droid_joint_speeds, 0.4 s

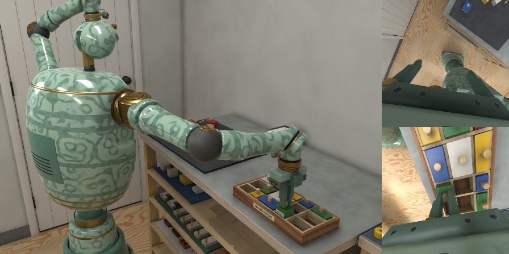R joints 108 105 -109 85 118 -99 -58, 271 -674 83, -1 -1 -100, 93 -36 -1, 13. L joints 168 51 -105 109 -95 143 -173, 287 239 485, 10 0 -100, 0 -100 0, 110. Torso joints 334. Base. Camera -637 -1042 680, 72 60 -34, 63 -77 -1

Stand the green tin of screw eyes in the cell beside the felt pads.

[-0.02, -0.01, -0.07, -0.02, -0.03, 0.12, -0.05, 1.00, 0.00, 0.00, 0.00, 0.00, 0.00, 0.00, 0.00, 0.00, 0.000, 0.000, 0.000, 0.000]
